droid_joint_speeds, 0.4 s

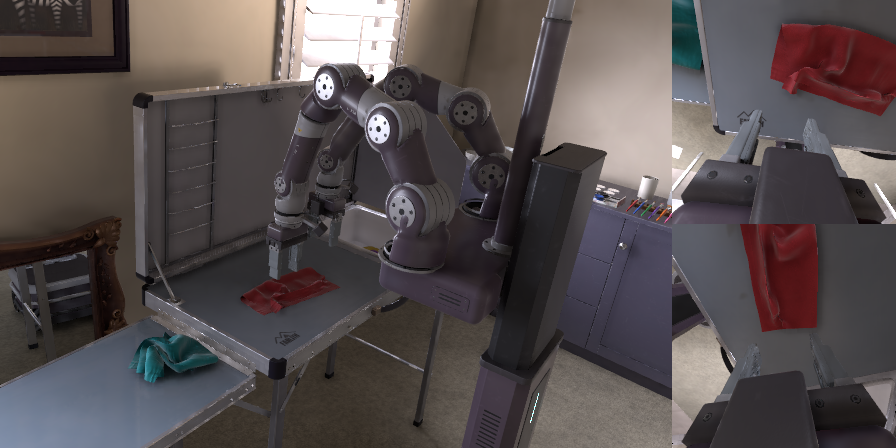R joints -16 33 33 84 0 30 -69, 455 -75 931, -1 0 -100, 100 -9 -1, 66. L joints -9 32 28 101 -1 19 7, 416 133 918, -1 0 -100, -4 -100 0, 57. Torso joints 782. Base. Camera -389 1166 1580, 51 -78 -37, -81 -58 11

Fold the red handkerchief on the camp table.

[-0.02, 0.26, 0.11, -0.11, -0.01, -0.28, 0.03, 0.60, 0.01, 0.36, 0.03, -0.28, 0.06, -0.12, -0.11, 0.58, 0.000, 0.000, 0.000, 0.000]
